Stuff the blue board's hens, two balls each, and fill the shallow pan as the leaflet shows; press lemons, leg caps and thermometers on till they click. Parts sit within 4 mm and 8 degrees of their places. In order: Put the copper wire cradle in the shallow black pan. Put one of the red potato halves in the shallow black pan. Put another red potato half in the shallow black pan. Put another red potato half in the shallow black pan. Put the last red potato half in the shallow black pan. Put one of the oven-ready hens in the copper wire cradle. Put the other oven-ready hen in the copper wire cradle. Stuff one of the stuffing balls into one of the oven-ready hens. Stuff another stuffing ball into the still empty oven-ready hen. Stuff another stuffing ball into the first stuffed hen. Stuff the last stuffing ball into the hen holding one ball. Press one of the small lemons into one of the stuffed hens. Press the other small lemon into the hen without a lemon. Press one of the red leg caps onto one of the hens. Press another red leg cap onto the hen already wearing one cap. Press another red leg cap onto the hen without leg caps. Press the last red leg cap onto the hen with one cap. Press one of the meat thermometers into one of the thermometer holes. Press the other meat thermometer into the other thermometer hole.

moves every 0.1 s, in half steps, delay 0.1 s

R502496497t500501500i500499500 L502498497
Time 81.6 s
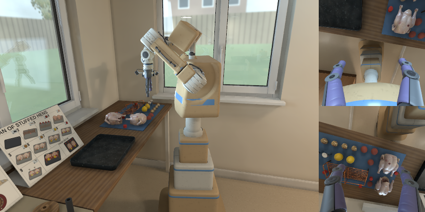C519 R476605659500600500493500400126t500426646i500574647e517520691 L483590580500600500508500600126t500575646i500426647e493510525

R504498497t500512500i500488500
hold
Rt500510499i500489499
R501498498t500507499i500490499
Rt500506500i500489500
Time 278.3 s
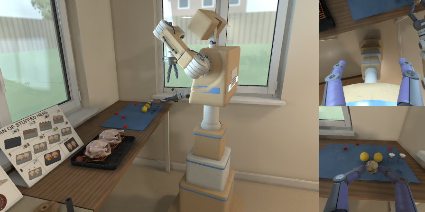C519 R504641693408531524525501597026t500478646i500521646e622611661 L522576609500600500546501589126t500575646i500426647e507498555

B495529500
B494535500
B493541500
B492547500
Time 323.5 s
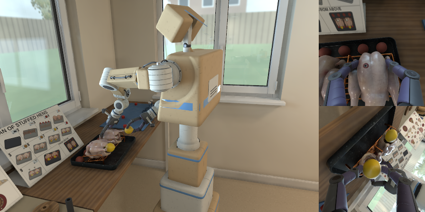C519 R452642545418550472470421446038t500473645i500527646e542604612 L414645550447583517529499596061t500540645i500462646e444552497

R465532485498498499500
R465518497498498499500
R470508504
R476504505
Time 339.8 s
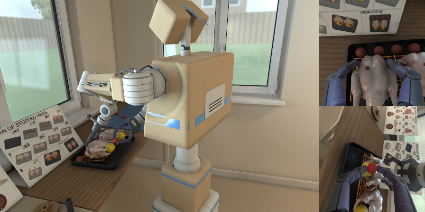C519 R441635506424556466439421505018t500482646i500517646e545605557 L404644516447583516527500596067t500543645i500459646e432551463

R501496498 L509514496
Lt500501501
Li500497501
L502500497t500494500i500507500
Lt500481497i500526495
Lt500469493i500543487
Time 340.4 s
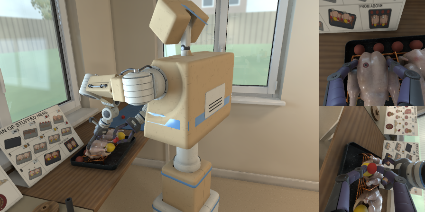C519 R441635506424555466440421505018t500482646i500517646e545605557 L405646516446583516528499596067t500544646i500460647e432553464

Lt500465491i500547483
Lt500464490i500547482
Li500547482
hold
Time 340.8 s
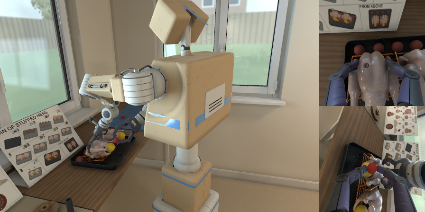C519 R441635506424556466439421505018t500482646i500517646e545605557 L405645516447583516527499596061t500541646i500463646e432553464

hold
R491508483
R479518468
R470522460
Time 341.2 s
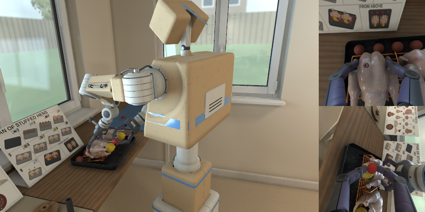C519 R439637503424555466439421505018t500482646i500517646e542606554 L405645516446583516527499596061t500540645i500463646e432553464

R468524464t500506498i500491497
R471520479t500508497i500489496
R474514493t500509496i500487495
R481508501t500508497i500489496
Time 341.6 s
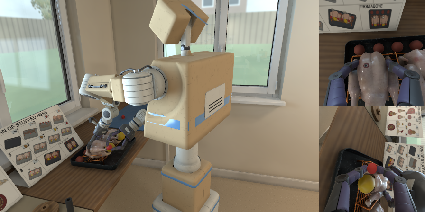C519 R432642498424556466439421505018t500483646i500517646e538606549 L405645516447583516527499596061t500540645i500463646e432553464

R489502503t500506498i500491497
R496500500502500501500t500504498i500492497
R498504499502500505500
R500508500504500514500t500506498i500490497
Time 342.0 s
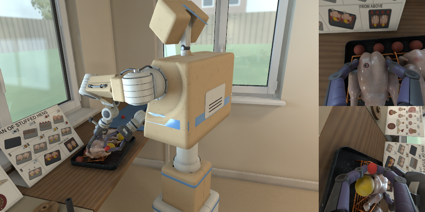C519 R430643498423554466441419505018t500483645i500517646e536605547 L405645516447583516528499596061t500540645i500463646e432553464

R502510501505502519500t500509497i500486495
R501510498506502526500t500512496i500482493
R501510498508500534500t500514495i500478491
R500508500510500535500t500515494i500475489
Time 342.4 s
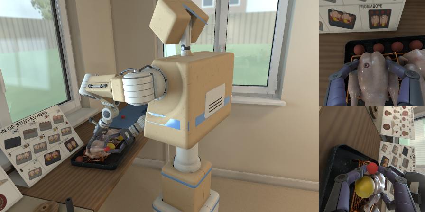C519 R429645498414540468457410501019t500483645i500518646e540608545 L405645516447583516528499596061t500540645i500463646e432553464

R499506502508502534500t500516493i500474488
R497506501506502526500
R497502501504500518500
R497500498503500511500t500514495i500478491
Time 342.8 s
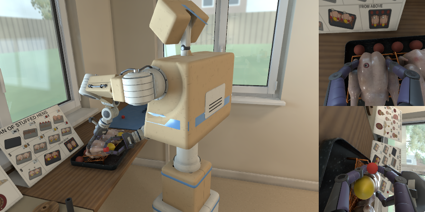C519 R428646499408524470476403497019t500483646i500518646e542610541 L405645516447583516528499596061t500540645i500463646e432553464

R496498500t500509497i500485495
R495500502t500507498i500488496
R492500502t500509497i500485495 L505500496
R491500504t500511496i500481493 L505500496500498500500
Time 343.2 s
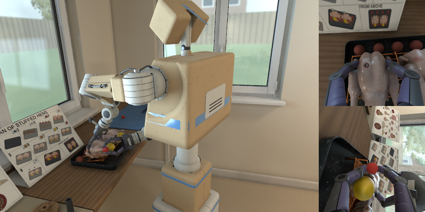C519 R427646499407522470478402496020t500482646i500519646e541610541 L405645516446583516528499596061t500541645i500463646e432553464

R488500505t500512495i500479491 L507500495498496499500
R487500507t500514494i500476490 L510498494498496499500
R487500507t500515494i500474489 L512498495498496499500
R489500508t500516494
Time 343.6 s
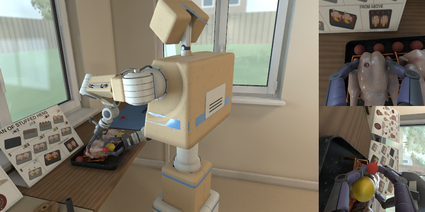C519 R426646499407522470478402496019t500483645i500519646e540609540 L405645516446583515527499596061t500541645i500463647e433553464

hold
R495498504 L507500495
R500498504 L505500496499500497500
R501498503 L503500495501502498500
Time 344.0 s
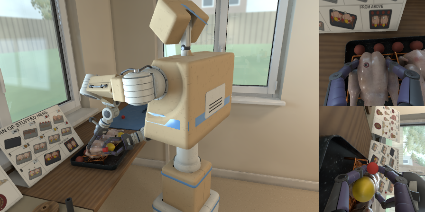C519 R427646499407522470478402496019t500483645i500519646e540609540 L405645516446583516527499596061t500541645i500463647e432553464

R502496501 L502500497
L502500497498500499500
R502498501
hold
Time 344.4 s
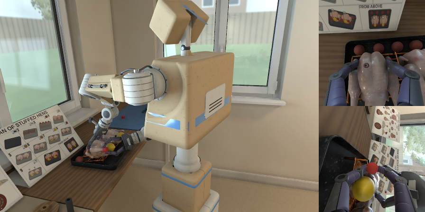C519 R427646499407522470478403496019t500483646i500519646e541609540 L405645516447583517528499596061t500540645i500463646e432553464

L502500497500500500500
hold
Rt500514495i500477491
Rt500510496i500482493
Rt500507497i500486495
Rt500506498i500489497
Rt500504499i500491498
R503498499t500504499i500492498
R504498500t500503499i500493498
R507496499t500503499i500494498
R511496497
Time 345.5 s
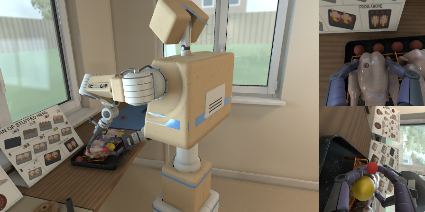C519 R427646499407522471478403496022t500481646i500519647e541610541 L405645516446583517528499596061t500540645i500463646e432553463

R514496496t500502499i500495498
R516494495
Ri500495499
hold
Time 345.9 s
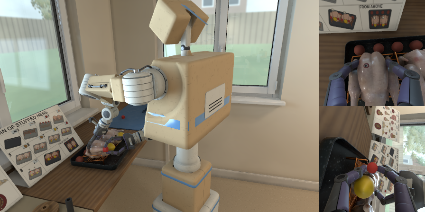C519 R429645499407522471478403496022t500481646i500520647e543610541 L405645516446583516528499596061t500540645i500463646e432553464

hold
R512496495t500502500
R518494492e508500511
R520494493i500495498e509500512
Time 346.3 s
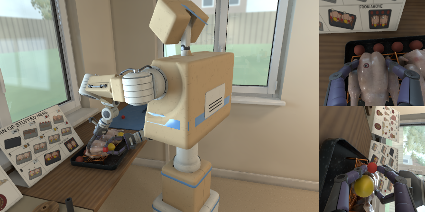C519 R431645498407522471478403496023t500481646i500520647e544610542 L405645516446583516528499596061t500540645i500463646e432553464

R522494494 Lt500474494i500537488
R524490495499500497500t500502499i500497499 Lt500491499i500513498
R526486498497500494500 L502498497t500501500i500499500
R524478511495500481500t500500499i500501501 L499486497t500503500i500497500
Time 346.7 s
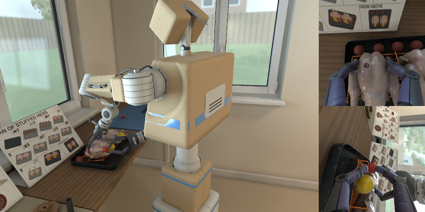C519 R436643498408524470475403497015t500483645i500515645e549611545 L405645515446583516528499596064t500542645i500462646e432553463

R523472529492502468500t500495501i500506501 L494468499t500501500i500499500
R529470551485510466500t500490501i500511501 L488448500t500502500i500498500
R536474571478520469500t500493501i500507501 L485436503500498500500t500504500i500493500
R543484588474532481500t500494500i500507500 L486440501498496499500
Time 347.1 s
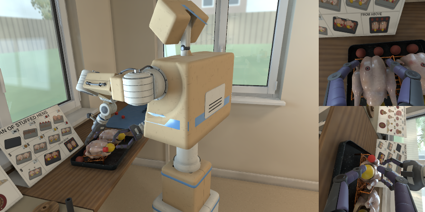C519 R443639509413543474453412511031t500476646i500523647e554609555 L402636516447583516528499596069t500545646i500459647e430546462

R546494599472542493500t500496500i500504500 L491456500
R547498604470548500500t500497500e573502509 L496476500
R549500605469550501500i500502500e569500504
R549500605471550502500e563498498
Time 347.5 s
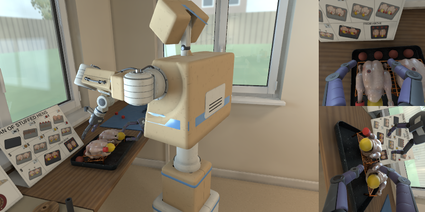C519 R453638531409542494460420545038t500472646i500527647e570609558 L400630516447583515526500596076t500547645i500454646e430542462

R548500607471552502500e556498494
R548500607472552501500e547498494
R547500604472552501500e538496494
R546500601472550501500e530496496
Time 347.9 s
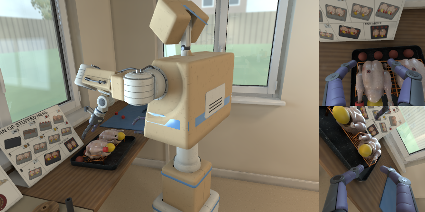C519 R463638555412543518482433572039t500472646i500527647e581608557 L400630516447583515526500596076t500547645i500454646e430542462

R546500606472552501500e525494500
R544498605471552502500
R545498603472550501500
R546498606470550500500
